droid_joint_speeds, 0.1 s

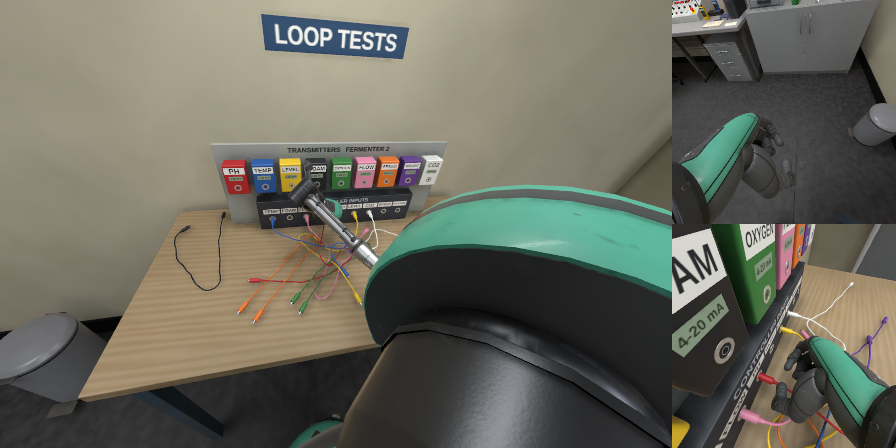R joints 20 31 5 88 -11 -100 127, 481 -548 75, 47 -23 -85, -63 -76 -14, 10, tips 17 29 107, 18 64 108, 6 43 74, -10 40 65, -22 40 58. L joints 35 103 -45 129 53 -64 131, 422 420 175, 37 -26 -89, -25 -95 18, 9, tips 17 -30 107, 18 -65 107, 7 -43 74, -10 -40 66, -21 -39 59. Torso joints 292. Base. Head -52 37. Camera 88 -68 557, 45 -63 -64, -78 -62 6

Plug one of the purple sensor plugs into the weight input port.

[-0.03, 0.00, 0.02, 0.05, 0.00, -0.03, -0.01, 0.80, -0.010, -0.060, 0.000, -0.010, 0.060, 0.000, 0.000, 0.000, 0.000, 0.000, 0.000, 0.000, 0.000, 0.000, 0.000, 0.00, -0.01, 0.00, 0.00, 0.00, -0.01, 0.00, 0.90, 0.000, 0.000, 0.000, 0.000, 0.000, 0.000, 0.000, 0.000, 0.000, 0.000, 0.000, 0.000, 0.000, 0.000, 0.000, 0.000, 0.000, 0.000, 0.00, 0.00, 0.00]
